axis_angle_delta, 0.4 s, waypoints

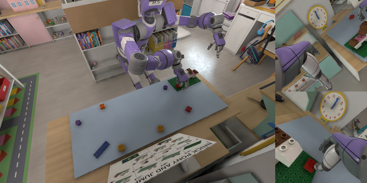R 501 -55 63, 0 -1 -100, 99 -16 1, 45, tips 15 16 124, 23 76 125, 6 75 125, -10 42 59. L 500 311 162, 0 0 -100, -90 43 0, 71, tips 15 12 123, 15 -104 124, 6 -44 74, -10 -41 66. Base. Camera 789 -665 753, -51 38 -77, 65 76 -5

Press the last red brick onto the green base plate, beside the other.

right position: 13.0 -8.6 0.8; rotation: 0.03 0.01 1.00 17.6; gripper: 5.1; thumb: 0.0 -0.2 0.0; index: 0.1 0.4 0.0; middle: 0.1 0.5 0.0; ring: 0.0 -0.1 0.6
left position: 0.0 0.0 0.0; gripper: 7.1; thumb: 0.0 0.0 0.0; index: 0.0 -0.2 0.0; middle: 0.0 0.0 0.0; ring: 0.0 0.0 0.0
base: 0.0 0.0 0.0
